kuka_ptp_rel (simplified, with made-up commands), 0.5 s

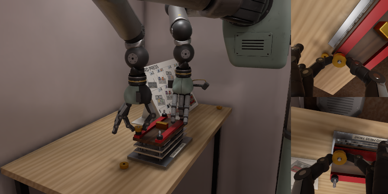R joints 95 -1 -110 123 -70 -6 109, 293 30 919, 0 -1 -100, -22 98 -1, 21, tips 0 -20 145, 23 85 143, 0 19 146, -23 78 145. L joints 106 47 -127 131 -65 -8 -157, 375 228 922, 0 1 -100, -84 -55 0, 22, tips 0 21 144, 23 -78 145, 0 -19 147, -23 -80 144. Torso joints 794. Base. Camera -41 919 1250, 47 -84 -27, -87 -48 -2

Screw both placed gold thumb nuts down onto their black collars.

R: PTP_REL {A1 0.02, A2 0.00, A3 0.03, A4 -0.02, A5 -0.03, A6 0.07, A7 -0.01}
R: GRIP(24.1)
R: SET_thumb({thumb_x 0.0, thumb_y -29.8, thumb_z 14.2})
R: SET_index({index_x 0.0, index_y -3.4, index_z 2.4})
R: SET_middle({middle_x 0.0, middle_y 41.4, middle_z 24.2})
R: SET_ring({ring_x 0.0, ring_y 0.7, ring_z 0.1})
L: PTP_REL {A1 0.00, A2 0.17, A3 -0.04, A4 0.11, A5 0.00, A6 -0.06, A7 -0.08}
L: GRIP(24.9)
L: SET_thumb({thumb_x 0.0, thumb_y 28.9, thumb_z 13.4})
L: SET_index({index_x 0.0, index_y 0.0, index_z 0.2})
L: SET_middle({middle_x 0.0, middle_y -44.1, middle_z 26.1})
